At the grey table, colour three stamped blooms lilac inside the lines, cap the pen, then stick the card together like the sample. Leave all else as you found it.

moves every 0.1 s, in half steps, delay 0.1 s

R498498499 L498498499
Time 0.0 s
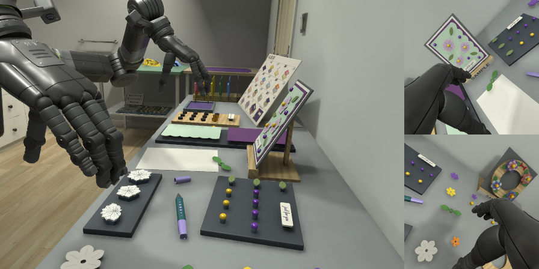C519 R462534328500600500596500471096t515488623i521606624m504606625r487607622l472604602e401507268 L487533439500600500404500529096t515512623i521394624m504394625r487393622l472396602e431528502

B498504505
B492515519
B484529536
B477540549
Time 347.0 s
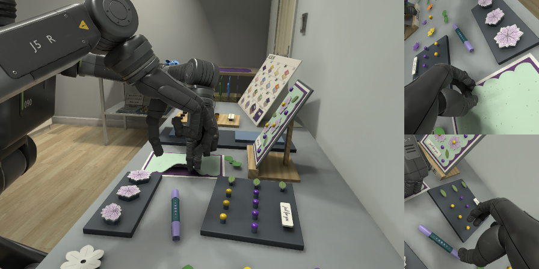C519 R490544366499600500597501523050t515514624i524579625m506579625r490540566l478539560e425521298 L496574417500599512497488599000t516451622i524433625m506440625r490457556l478458551e459534501

L499498511473500500500t499514501i500499499m500497500r500500503
L498500512465500498500t499520501i500493499m500493500
L497500514458500499500t499513502i500496501m500498501r500501503l501502503
L498500512469500500500t500512501i500491501m500493500r500501502l500501503
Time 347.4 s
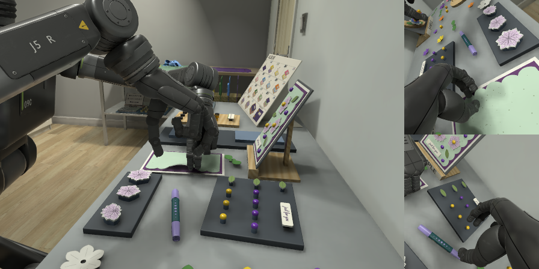C519 R490544366499600500597501523050t515514624i524579625m506579625r490540566l478539560e425521298 L496574418500599488497512599024t515469623i524427625m506433625r490458559l478459553e454543510

L497498510t500506501i500496501m500497500r500503504l501502506
L498498504496500500500t500508500i500495500m500494500r500502504
L499502502496500500500t500504500i500499500m500498500
L500502500496500500500t500507500i500496500m500495500r500500502l500500502
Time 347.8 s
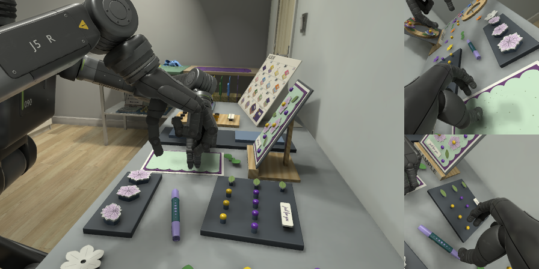C519 R490544366499600500597500523050t515514624i524579625m506579625r490540566l478539560e425521298 L496574418500598481497519598036t515476624i524422625m506428625r490460563l479461558e452546512

L498500499t500504500i500499500m500498500r500500502
L497500494503500499500t500509500i500496500m500494500
L497500492t500510501i500499500
L498500495503500499500t500509501i500501500r500499501
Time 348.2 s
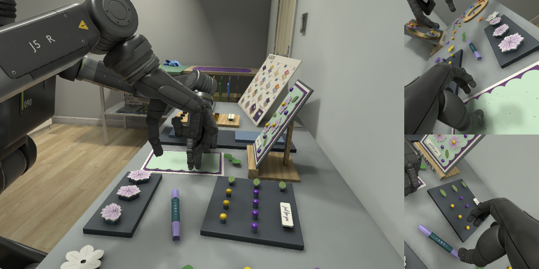C519 R490544366499600500597500523050t515514624i524579625m506579625r490540566l478539560e425521298 L496574417501598481497519598047t515482624i524418625m506423625r490460565l478461559e453546511

L497500501502500501500t500508501i500503500
L497498501512500502500e513478493
L497494501527500500500
L499492506530500500500
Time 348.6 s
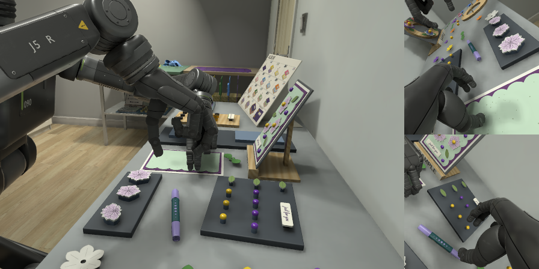C519 R490545366499600500597501523050t515514624i524579625m506579625r490540566l478539560e425521298 L496574417500599490497510599053t515489625i524421625m506421625r490460566l478461559e455541509

L499492520523500499500t500498500
L497500528513500500500t500496500
L496506529503500499500
L498510521
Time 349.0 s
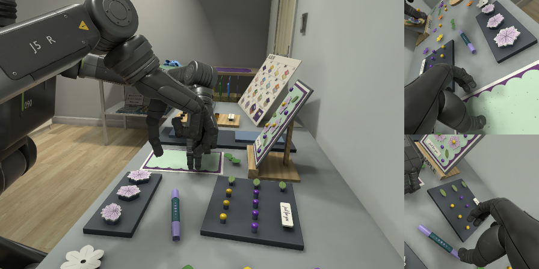C519 R490544366499600500597500523050t515514624i524579625m506579625r490540566l478539560e425521298 L496574421500600501497499600051t515487625i524421625m506421625r490460566l478461559e456538509

L499510511
L497508501
hold
L497504501t500498499
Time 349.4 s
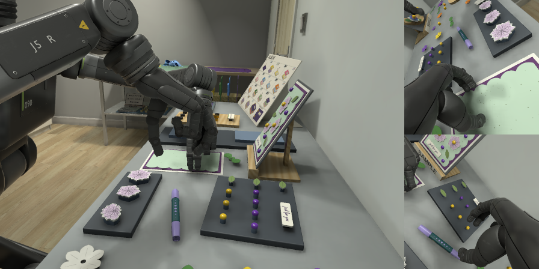C519 R490544366499600500597500523050t515514624i524579625m506579625r490540566l478539560e425521298 L496575423501600500497500600051t515487625i524421625m506421625r490460566l478461559e455539510

hold
L499504502499500502500
hold
L497504501500500500500t500497500
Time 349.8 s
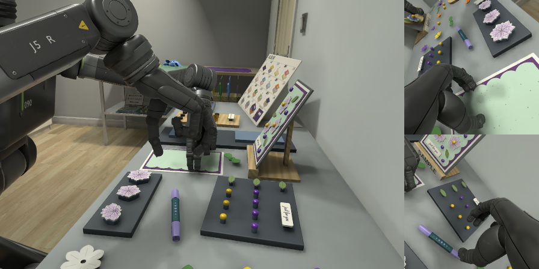C519 R490544366499600500597501523050t515514624i524579625m506579625r490540566l478539560e425521298 L496576423500600500497500600050t515486624i524421625m507421625r490460566l478461559e456539510

hold
hold
L499502502m500499501
hold
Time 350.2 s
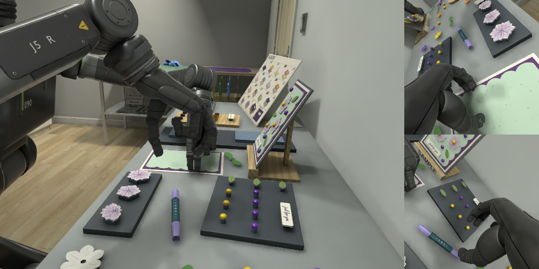C519 R490544366499600500597501523050t515514624i524579625m506579625r490540566l478539560e425521298 L496576423500600500497500600049t515485624i524421625m506422625r490460566l478461559e455539510

R500500500
R505506496 L499500502t501499501
R512514486498498499500 L499496502
R523526473 L497488501
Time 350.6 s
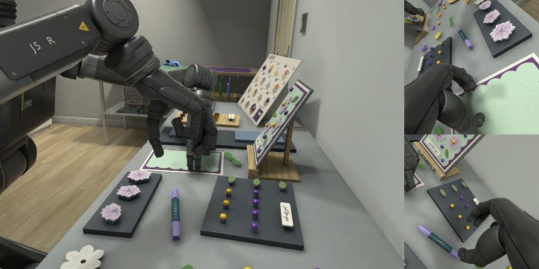C519 R491546365499600500597500523050t515514624i524579625m506579625r490540566l478539560e424521297 L496576423500600500497500600048t515484624i524421625m507421625r490460566l478461559e456539510

R531536462500498500500 L497478501t500501500
R535540458501496498500 L497464501
R532538460501496498500 L497452501
R525528470 L497444501
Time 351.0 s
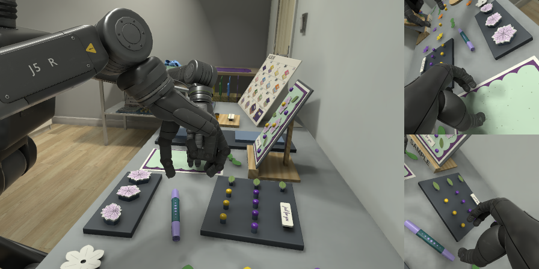C519 R498553357500600500597500525050t515514624i524579625m506579625r490540566l478539560e420523296 L496571423500600500497500600049t515485625i524421625m506421626r490460566l478461559e456536510

R516518481 L499442502
L499450502e506468497
L499458502
L496470503
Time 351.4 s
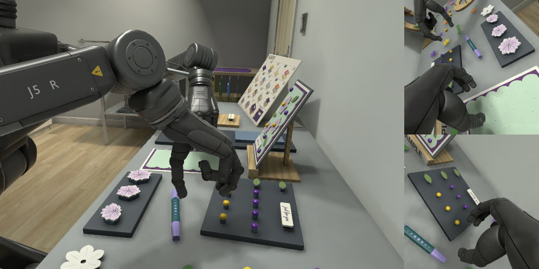C519 R501557354500600501597500526050t515514624i524579625m506579625r490540566l478539560e419523296 L496560423500600500497500600049t515485625i524421625m506421626r490460566l478461559e458530510

L496480503
hold
hold
hold
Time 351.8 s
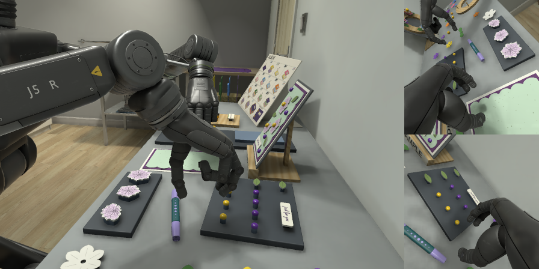C519 R501557354500600500597500526050t515514624i524579625m506579625r490540566l478539560e419523296 L496557423500600500497500600049t515485625i524421625m506421626r490460566l478461559e458529510

hold
hold
hold
R498496504500498500500
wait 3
B500501499
B499507494
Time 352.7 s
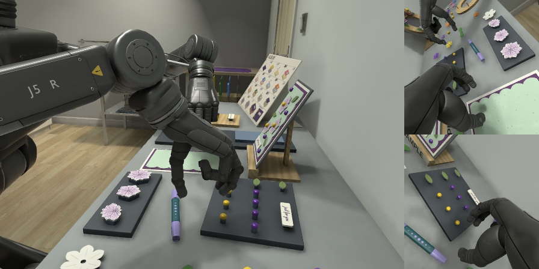C519 R501557354500600501596500527050t515514624i524579625m506579625r490540566l478539560e419523296 L496557423500600500497500600049t515485625i524421625m506421626r490460566l478461559e458529510

B498519486
B497531476
B496542467
B496551460
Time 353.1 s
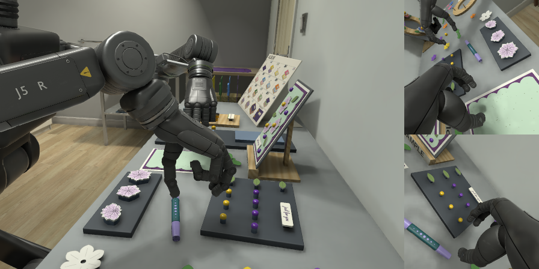C519 R495557356500600501598500521050t515514624i524579625m506579625r490540566l478539560e409523305 L494557425500600500503500600049t515485625i524421625m506421626r490460566l478461559e461529516

B496558455
B495563451
B495564450
B496563451
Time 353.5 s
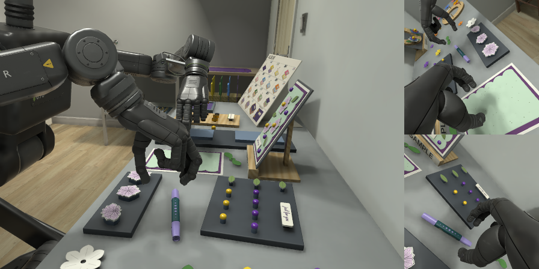C519 R481557366500600500600500508050t515514624i524579625m506579625r490540566l478539560e388523327 L489557434500600500516500599049t515485625i524421625m506421626r490460566l478461559e470529528

B496560453
B496553458
B496545465
B497536472
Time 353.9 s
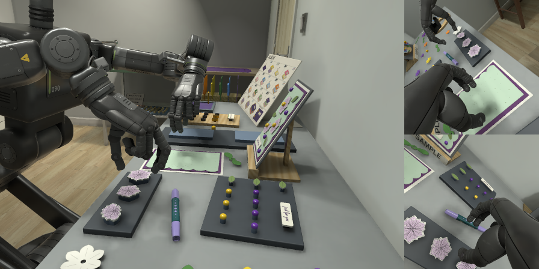C519 R469556377500600500600500494050t515514624i524579625m506579625r490540566l478539560e371523350 L486557443500600500530500595049t515485625i524421625m506421626r490460566l478461559e479529538

B498523481
B499511490
hold
hold
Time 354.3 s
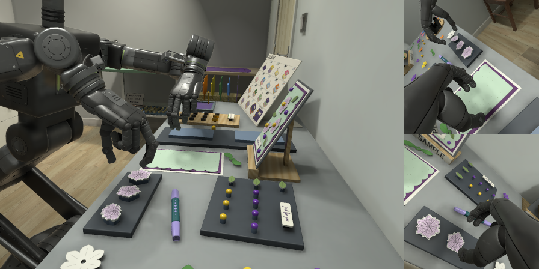C519 R465556381500600500599500489050t515514624i524579625m506579625r490540566l478539560e367523356 L486557446500600500534500594049t515485625i524421625m506421626r490460566l478461559e482529540

hold
hold
hold
hold
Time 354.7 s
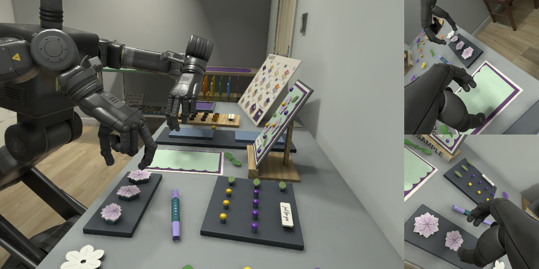C519 R464557380500600501599500489050t515514624i524579625m506579625r490540566l478539560e367523356 L485557446500600500534500594049t515485625i524421625m506421626r490460566l478461559e482529541

hold
hold
R499506502
R499516502
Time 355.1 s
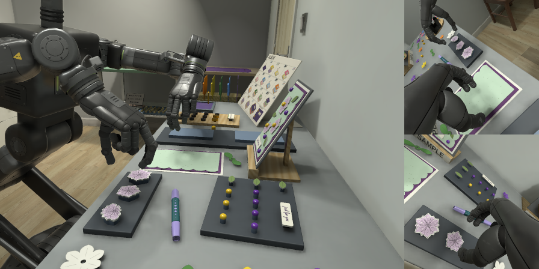C519 R464557380500600501599500489050t515514624i524579625m506579625r490540566l478539560e367523356 L485557446500600500534500594049t515485625i524421625m506421626r490460566l478461559e482529541

R498532504
R497544501
R497550501
R497548501498500499500
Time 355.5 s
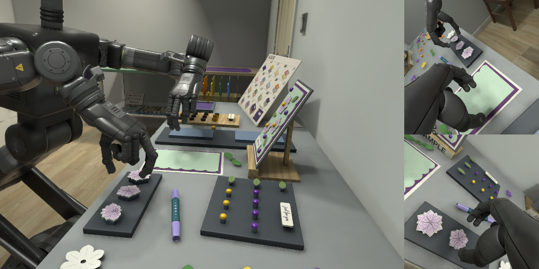C519 R464564380500600501599500489050t515514624i524579625m506579625r490540566l478539560e366525356 L485557446500600500534500594049t515485625i524421625m506421626r490460566l478461559e482529541

R499540502
R499528502
R499514502
R499506502
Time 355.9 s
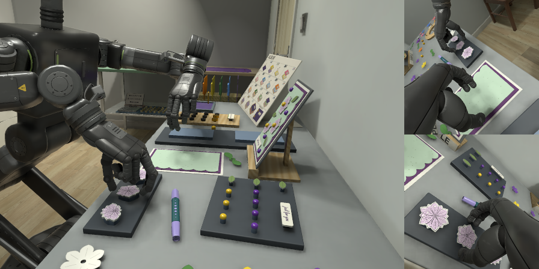C519 R464572380500600500599500489050t515514624i524579625m506579625r490540566l478539560e365526356 L485557446500600500534500594049t515485625i524421625m506421626r490460566l478461559e482529541

R499502502
hold
hold
Rt500503500i500497500m500498500
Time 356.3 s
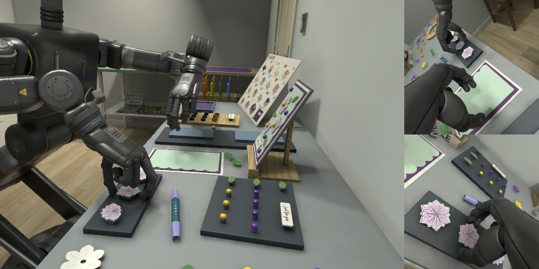C519 R464573380500600500599500489050t515514624i524579625m506579625r490540566l478539560e365526356 L485557446500600500534500594049t515485625i524421625m506421626r490460566l478461559e482529541

Rt500505500i500495500m500496500
Rt500505500i500495500m500496500
Rt500505500i500495500m500496500
Rt500501500i500499500m500501500
Rt500503499i500499500m500499500r500500499l501500499
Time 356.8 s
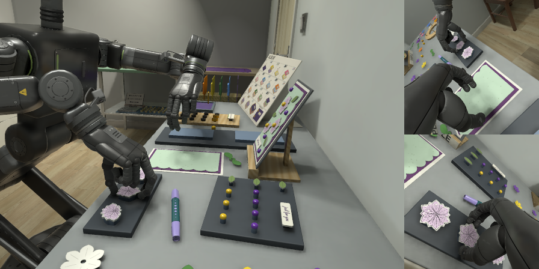C519 R464573380500600500599500489041t515519625i524574625m506576625r490540566l478539559e365526356 L485557446500600500534500594049t515485625i524421625m506421626r490460566l478461559e482529541

Rr500500497l501500497
Rt500505499i500498500m500498500
Rr500500497
Rm500499500r500501498l500501498
R499496502m500499500r500501498
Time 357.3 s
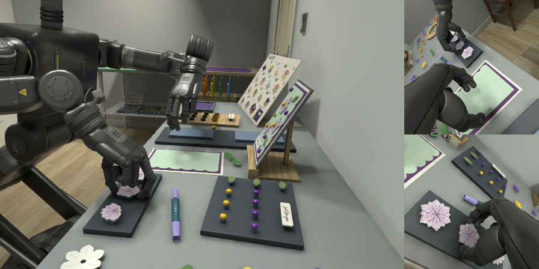C519 R464573380500600500599500489039t515519624i524573626m506574625r490541562l479540556e365526356 L485557446500600500534500594049t515485625i524421625m506421626r490460566l478461559e482529541

hold
hold
hold
hold
R499494502
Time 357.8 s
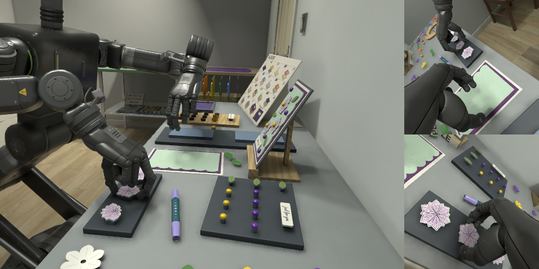C519 R464573380500600500599500489039t515519624i524573626m506573625r490541561l479540555e365526356 L485557446500600500534500594049t515485625i524421625m506421626r490460566l478461559e482529541

R499492502
R499490502
R499488502
R499484502
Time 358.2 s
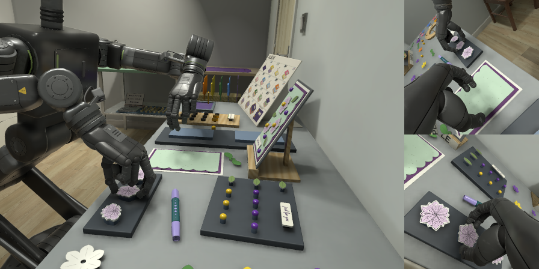C519 R464572380500600500599500489039t515519624i524574626m506574625r490541561l479540555e365526356 L485557446500600500534500594049t515485625i524421625m506421626r490460566l478461559e482529541

R499478502
R499476502t500505500i499497500m500499500
R500482504m500499500
Rm500498500
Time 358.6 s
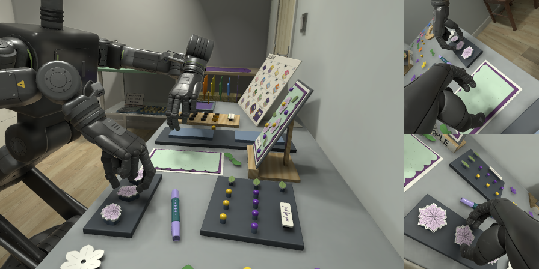C519 R464568380500600500599499489034t515524624i524571626m506573625r490541561l479540555e366525356 L485557446500600500534500594049t515485625i524421625m506421626r490460566l478461559e482529541

R498496504t500497501i500501500m500499501r500500502l500500502
hold
Rt500497500
Rr499500502l500500502
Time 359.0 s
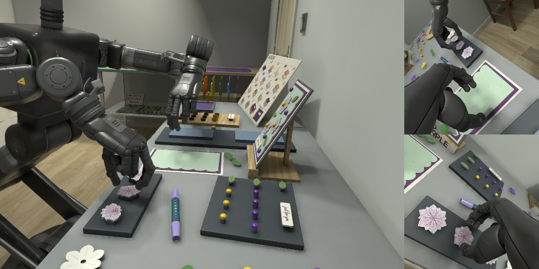C519 R464568380500600500599500489035t515522625i523572626m506572626r490541563l479540557e366525356 L485557446500600500534500594049t515485625i524421625m506421626r490460566l478461559e482529541

hold
R499500502m500500499r500500502
R499508502
R499514502r500499501l500499501
R498500504r500499501
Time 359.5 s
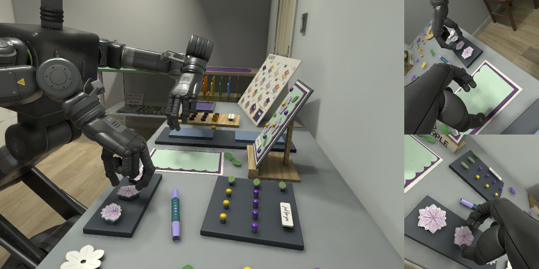C519 R464569380500600500599500489035t515521624i523572626m506572625r490541565l478540559e366526356 L485557446500600500534500594049t515485625i524421625m506421626r490460566l478461559e482529541

R498484504
Rl501500500
R499492502
hold
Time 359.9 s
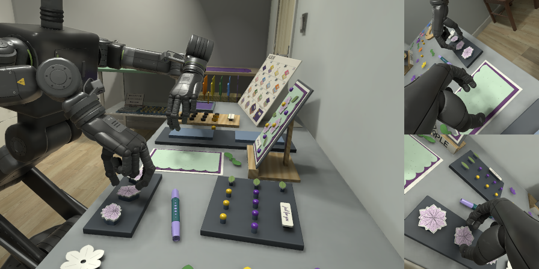C519 R464568380500600500599500489035t515521624i523572626m506572625r490540566l479539559e366525356 L485557446500600500534500594049t515485625i524421625m506421626r490460566l478461559e482529541

hold
Ri500501500m500501500
Rt500494500i500506500m500507500
Ri500506500
R499500502i500505500
R499504502
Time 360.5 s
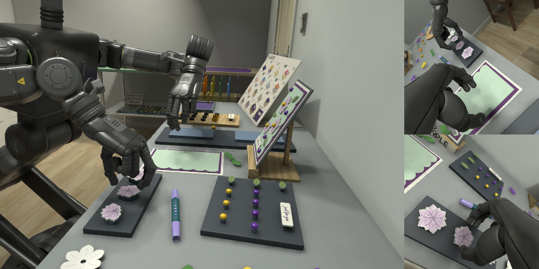C519 R464568380500600500599500489046t515517624i523577626m506578625r490540566l479539559e366525356 L485557446500600500534500594049t515485625i524421625m506421626r490460566l478461559e482529541

R499510502
R499514502
R498516504
R498516504
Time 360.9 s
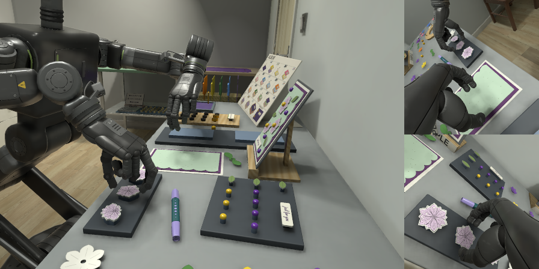C519 R464571380500600500599500489048t515515624i523578626m506579625r490540566l479539559e366526356 L485557446500600500534500594049t515485625i524421625m506421626r490460566l478461559e482529541

R499512502
R499508502
hold
hold
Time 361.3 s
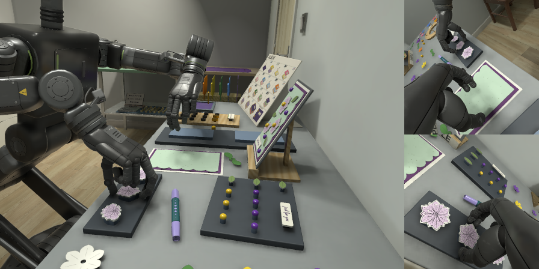C519 R464573380500600500599500489048t515515624i523578626m506579625r490540566l479539559e365527356 L485557446500600500534500594049t515485625i524421625m506421626r490460566l478461559e482529541

hold
Rt500505500i500495500m500495500
hold
Rt500505500i500495500
Rt500499500i500495500m500496500
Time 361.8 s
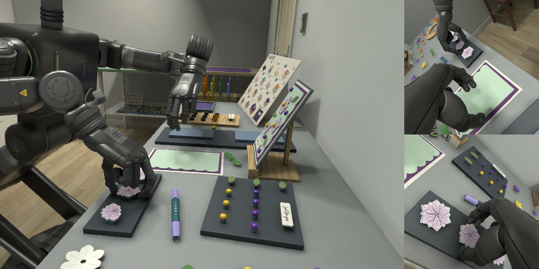C519 R464573380500600500599500489041t515519624i523574626m506574625r490540566l479539559e365527356 L485557446500600500534500594049t515485625i524421625m506421626r490460566l478461559e482529541

Rt500503500i500498500m500499500
Rt500507499i500497499m500498499r500500498l500500498
Rt501511498i500497499m500498499r500500497
Rl501500497
Rt500509499i500496500m500496500r500500497
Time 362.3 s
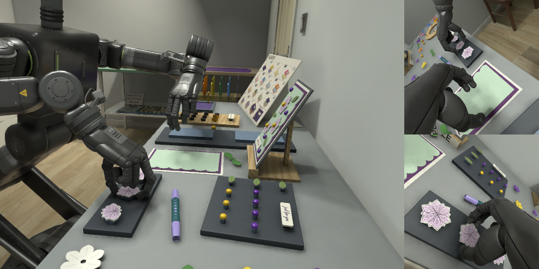C519 R464574380500600500599500489037t516520624i524573625m506573625r490540564l479539557e365527356 L485557446500600500534500594049t515485625i524421625m506421626r490460566l478461559e482529541

Rt500506500m500497500r500500497l501501498
Rl500500498
R499498502t500506499i499497499r500500497l500500498
Rt500507499l500500498
hold
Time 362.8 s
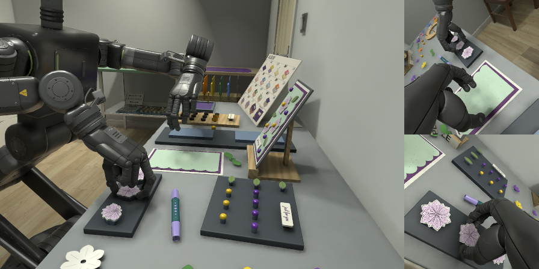C519 R464573380500600500599500489037t516520624i524572625m506572625r490540560l479539554e365527356 L485557446500600500534500594049t515485625i524421625m506421626r490460566l478461559e482529541

Rr500501499l500501499
hold
hold
Rr499501499l500501499
hold
hold
R497500501
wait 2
R500496500t499508498i500495499m500496499r500501499
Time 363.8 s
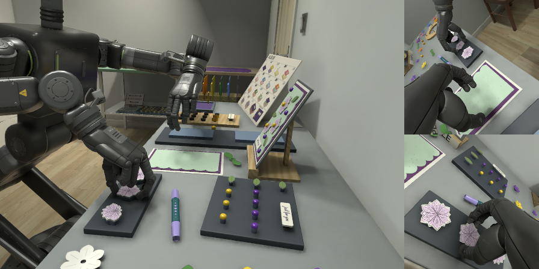C519 R464573380500600500599500489037t516520625i524572625m506572625r490541558l478541552e365527356 L485557446500600500534500594049t515485625i524421625m506421626r490460566l478461559e482529540

R499494502t499509498l500500499
R499490502r500501498
R499488502t499506499i499497500m500498499r500501499
Rt499507499m500497499
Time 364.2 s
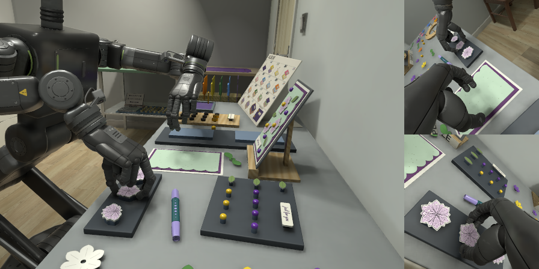C519 R464573380500600500599500489037t515520624i524572625m506572625r490542556l478541551e365526356 L485557446500600500534500594049t515485625i524421625m506421626r490460566l478461559e482529540

Rt500509499i499496500
Rt500506499i499497499
hold
hold
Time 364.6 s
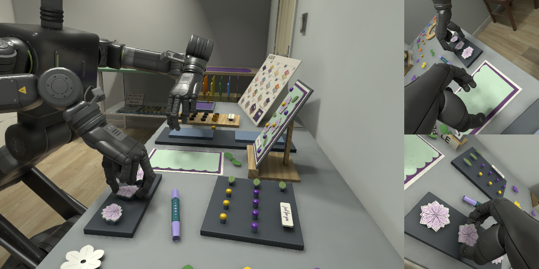C519 R464572380500600500599500489035t515521624i524571625m506572625r490543556l478541551e365526356 L485557446500600500534500594049t515485625i524421625m506421626r490460566l478461559e482529541

R497496501t500507499
R497494501
Rt500508499i500496500m500496499
R499496502t500508499i500495500m500495499
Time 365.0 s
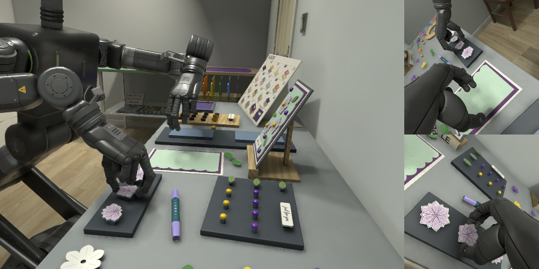C519 R464572380500600500599500489033t515523624i524571625m506571625r490543556l478541551e365526356 L485557446500600500534500594049t515485625i524421625m506421626r490460566l478461559e482529540

R499496502t500507499
Rt500508499i499495499
R499498502t500508498i499494499m500496499r500501499
Rt500509498m500496499
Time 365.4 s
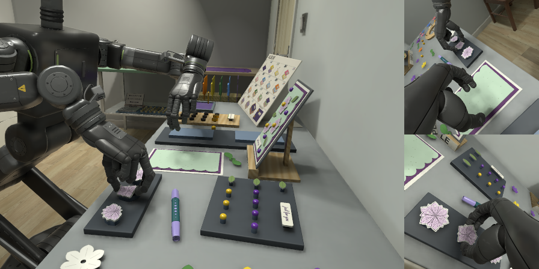C519 R464571380500600500599500489029t515526624i524570625m506569624r490543556l478541551e365526356 L485557446500600500534500594049t515485625i524421625m506421626r490460566l478461559e482529540

Rt500510498i499492499m500494499
Rt500508499i499492498m500494499
Ri499491498
Rm500495498l500501500
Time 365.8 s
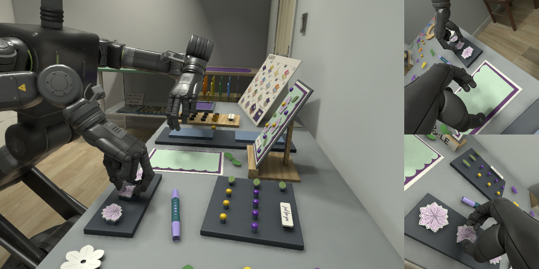C519 R465571380501600500599499489020t515532623i523568625m506566624r490543556l478541551e365526356 L485557446500600500534500594049t515485625i524421625m506421626r490460566l478461559e482529540

hold
R496504503
hold
Rm500497499
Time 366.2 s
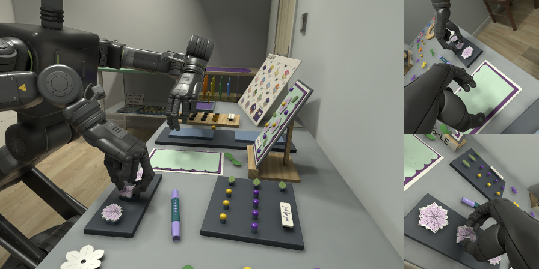C519 R465571380501600500599499489019t515532623i523567625m506565624r490543556l478542551e365526356 L485557446500600500534500594049t515485625i524421625m506421626r490460566l478461559e482529540

hold
hold
hold
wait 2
R496500503
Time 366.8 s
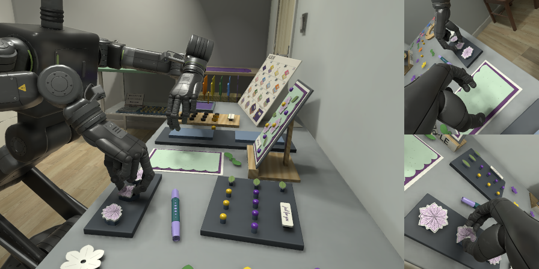C519 R465571380501600500599499489019t515532623i523567625m506565624r490543556l478542551e365526356 L485557446500600500534500594049t515485625i524421625m506421626r490460566l478461559e482529540

R496498503
hold
hold
hold
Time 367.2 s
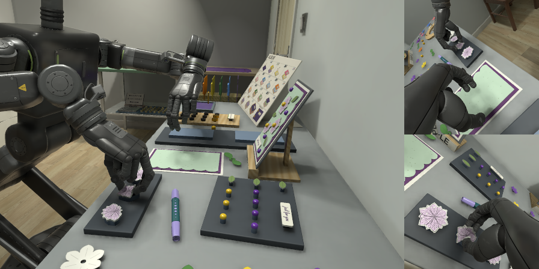C519 R465571380501600500599499489019t515532623i523567625m506565624r490543556l478542551e366526356 L486557446500600500534500594049t515485625i524421625m506421626r490460566l478461559e482529541

hold
hold
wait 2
R496498503
R496496503
